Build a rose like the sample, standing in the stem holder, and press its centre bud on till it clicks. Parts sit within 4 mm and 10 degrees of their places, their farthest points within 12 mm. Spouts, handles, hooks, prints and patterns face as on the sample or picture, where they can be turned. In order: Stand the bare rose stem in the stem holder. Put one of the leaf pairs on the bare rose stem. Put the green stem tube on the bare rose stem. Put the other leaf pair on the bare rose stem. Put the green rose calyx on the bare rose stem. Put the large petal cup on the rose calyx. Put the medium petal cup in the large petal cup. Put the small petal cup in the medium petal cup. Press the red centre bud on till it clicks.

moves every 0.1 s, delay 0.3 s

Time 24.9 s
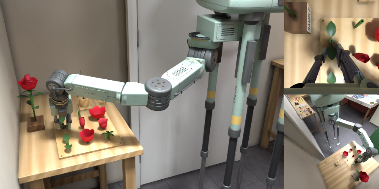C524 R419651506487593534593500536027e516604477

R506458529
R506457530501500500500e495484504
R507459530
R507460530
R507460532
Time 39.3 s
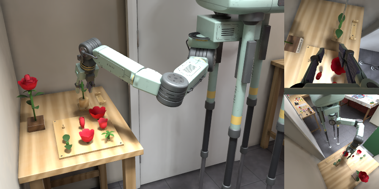C524 R436627534474586543585500552046e530599468

R496511449497504498500
R496511450496504499500
R496511449496505499500
R496511449496505498500
R496512450496505498500
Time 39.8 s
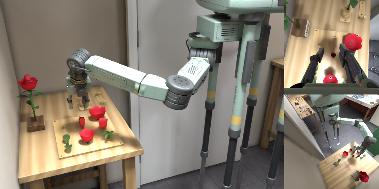C524 R434633507480589540589500545046e533600467

R497514454497504499500
R497517462497503500500
R497519469
R497519477
R498517483499500499500
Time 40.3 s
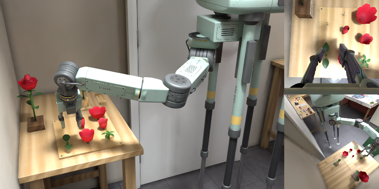C524 R433639481486592537593500537046e530599468

R499513489
R500507495499500500500
hold
hold
hold
